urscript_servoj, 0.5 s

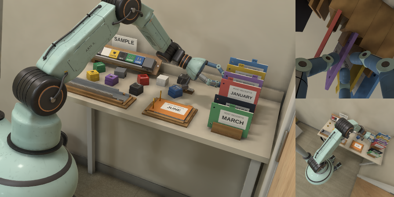R joints -1 40 85 -91 65 43, 626 -212 125, 33 -89 -30, 94 34 0, 20, tips 0 -18 147, 16 9 146, -15 9 146. Torso joints 190. Base. Camera -449 -803 698, 64 59 -49, 70 -71 7
servoj([-0.0215, 0.6996, 1.4868, -1.5853, 1.1259, 0.7545])
rq_move(220)
set_thumb([0.000, -0.018, 0.147])
set_index([0.016, 0.009, 0.146])
set_middle([-0.015, 0.009, 0.146])
set_torso([0.190])
set_base([0.000, 0.000, 0.0000])

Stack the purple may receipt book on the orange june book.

servoj([-0.0047, 0.7107, 1.4753, -1.5972, 1.1108, 0.7548])
rq_move(235)
set_thumb([0.000, -0.013, 0.147])
set_index([0.012, 0.007, 0.146])
set_middle([-0.011, 0.007, 0.146])
set_base([0.000, 0.000, 0.0002])
